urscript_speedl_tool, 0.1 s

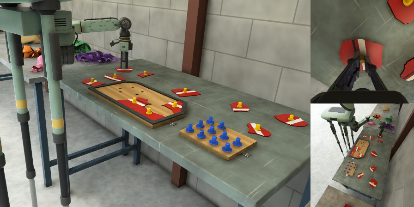R -166 419 1628, -1 100 0, 1 0 -100, 11. Base. Camera 446, 2 37 93, 100 -6 0

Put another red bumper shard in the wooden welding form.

speedl(in_tool([0.003, 0.014, -0.129, 0.00, 0.00, 0.00]), a=5)
rq_move(255)
set_base([0.000, 0.000, 0.00])
